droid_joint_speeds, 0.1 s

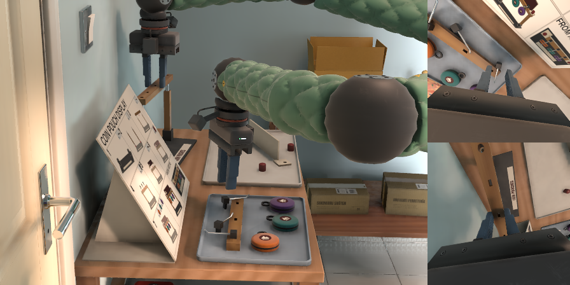R joints 104 32 -99 83 -79 90 -35, 908 -138 188, 0 0 -100, -100 10 0, 25. L joints 101 46 -103 117 90 -82 99, 706 164 67, 5 2 -100, 49 -87 1, 30. Torso joints 468. Camera 597 1504 611, 10 -94 -33, -99 -10 1

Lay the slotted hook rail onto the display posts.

[-0.06, 0.03, -0.02, 0.05, -0.05, -0.06, 0.02, 0.99, 0.00, 0.00, 0.00, 0.00, 0.00, 0.00, 0.00, 0.72, 0.000]
